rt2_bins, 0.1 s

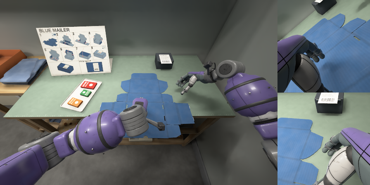R 556 -229 87, -18 58 -80, 96 -6 -26, 74, tips 15 2 125, 21 91 126, 4 92 125, -12 92 122. L 416 -17 52, 10 -1 -99, -99 12 -10, 83, tips 15 2 124, 21 -96 125, 4 -96 125, -12 -96 122. Base. Head 0 50. Camera 160 0 518, 64 0 -77, 0 -100 0

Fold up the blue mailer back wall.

0 131 126 128 140 131 122 57 128 128 128 128 128 128 128 128 128 128 128 128 128 128 122 126 119 128 33 128 128 128 128 128 128 128 128 128 128 128 128 128 128 128 128 128
